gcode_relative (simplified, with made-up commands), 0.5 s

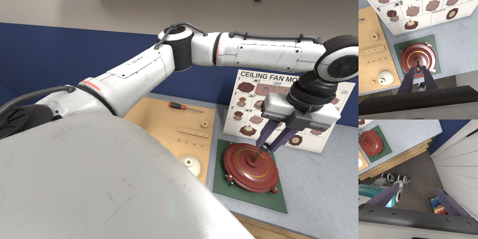R 272 -379 430, 0 0 -100, 0 -100 0, 128. L 475 59 179, 0 0 -100, 47 -88 0, 29. Base. Head 49 46. Camera 123 61 527, 45 53 -72, 76 -65 0

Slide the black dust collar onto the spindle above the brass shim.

T2 G91 G1 X0.5 Y0.5 Z-14.1 A0.0 B0.0 C0.0 S0.4
